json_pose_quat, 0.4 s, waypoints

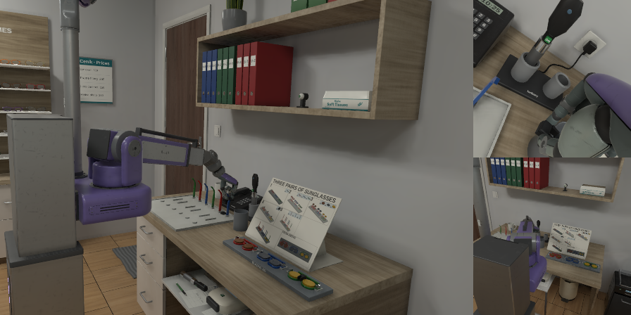R 676 232 147, 1 1 -100, 97 -25 1, 0, tips 15 37 122, 16 64 122, 7 32 71, -8 29 65, -17 31 56. Base. Camera -307 -1211 618, 57 81 -15, 82 -57 4
{"arm": {"position": [0.676, 0.232, 0.147], "rotation": [0.001, -0.792, -0.611, -0.006], "gripper": 0.000, "thumb": [0.015, 0.037, 0.122], "index": [0.016, 0.064, 0.122], "middle": [0.007, 0.032, 0.071], "ring": [-0.008, 0.029, 0.065], "little": [-0.017, 0.031, 0.056]}, "base": [0.000, 0.000, 0.000]}

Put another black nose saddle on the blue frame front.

{"arm": {"position": [0.645, 0.131, 0.160], "rotation": [0.000, -0.867, -0.498, -0.006], "thumb": [0.016, 0.046, 0.119], "index": [0.016, 0.056, 0.121], "middle": [0.007, 0.031, 0.071], "ring": [-0.008, 0.028, 0.064], "little": [-0.016, 0.031, 0.057]}}
